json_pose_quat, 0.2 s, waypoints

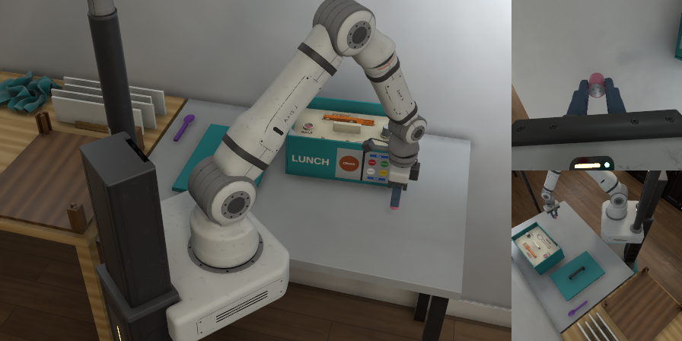R 550 -21 90, 0 0 -100, 76 65 0, 22. Base. Camera -426 -898 1177, 42 67 -62, 84 -54 -1
{"arm": {"position": [0.550, -0.021, 0.090], "rotation": [0.001, -0.418, -0.908, 0.000], "gripper": 0.022}, "base": [0.000, 0.000, 0.000]}

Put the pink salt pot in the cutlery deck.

{"arm": {"position": [0.550, 0.035, 0.130], "rotation": [0.002, -0.413, -0.911, 0.000], "gripper": 0.013}}
